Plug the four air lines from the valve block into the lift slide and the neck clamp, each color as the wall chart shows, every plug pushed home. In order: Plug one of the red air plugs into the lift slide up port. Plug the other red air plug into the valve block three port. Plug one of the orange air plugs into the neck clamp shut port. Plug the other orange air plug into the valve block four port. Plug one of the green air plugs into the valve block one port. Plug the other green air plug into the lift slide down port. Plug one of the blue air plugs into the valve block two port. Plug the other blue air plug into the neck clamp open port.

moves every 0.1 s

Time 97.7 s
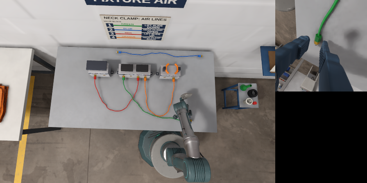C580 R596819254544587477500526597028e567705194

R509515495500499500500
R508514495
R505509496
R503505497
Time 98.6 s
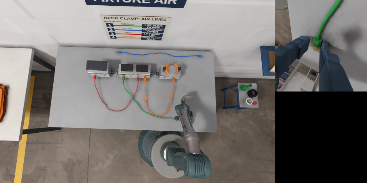C580 R600826253544587477499526596026e568706198

hold
hold
hold
hold
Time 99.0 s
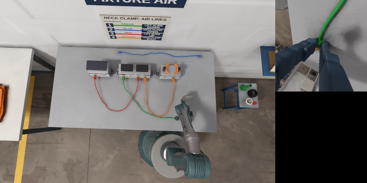C580 R600826253544587477499526596012e568706198

R499496500
R498490500
R491481503501498500500
R480474508501495500500
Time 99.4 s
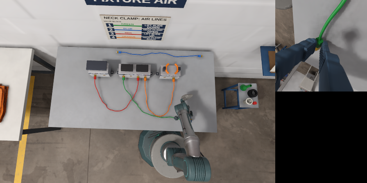C580 R597820254545587479496526597012e568705194

R467473513502491500500
R458478516502488500500
R453483518502487501500
R450487519502487502500
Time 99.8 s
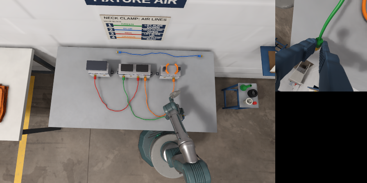C580 R579811261548587490479523595012e567705189

R449490520502487502500
R449493520502486501500
R449494519502486502500
R448495519502486502500
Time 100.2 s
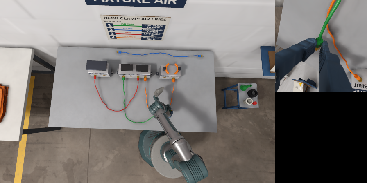C580 R556808270548588502460520589012e564705194

R448496520502486502500
R448497520502486502500
R448498520502486503500
R448499520502486503500
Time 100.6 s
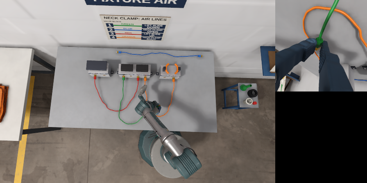C580 R534807278544588514442517580012e557707201

R448500520502486502500
R447500520502486502500
R447500520502486503500
R448500520502486503500
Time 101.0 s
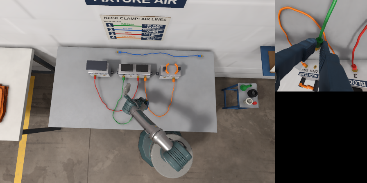C580 R511808286538589525426513566012e547709208

R448500520502486503500
R447500520502485503500
R447500520502485503500
R448500520502486503500
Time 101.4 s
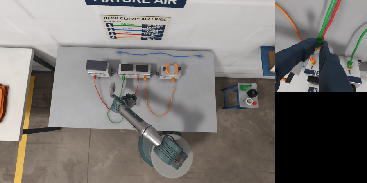C580 R488808295530589534414510550012e537714214

R448500520502486503500
R447501520502485503500
R447502520501485503500
R448503520501486503500
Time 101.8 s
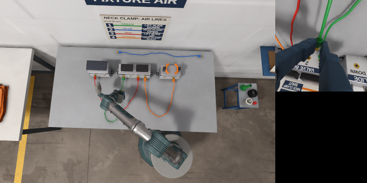C580 R465808303519590540405507531012e525720220

R448503520501486504500
R447503520501485504500
R449504521501485503500
R452506524501486503500
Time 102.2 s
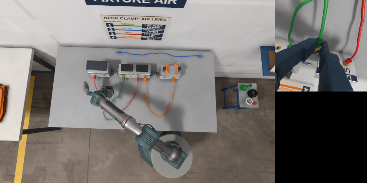C580 R442810311507590543401503510012e514730227

R460508526501489503500
R474508527501492503500
R487507523501495502500
R496505517
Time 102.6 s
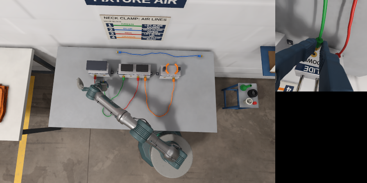C580 R432814322501590544400501500012e506741234

R500503509500499501500
hold
R501498500
hold
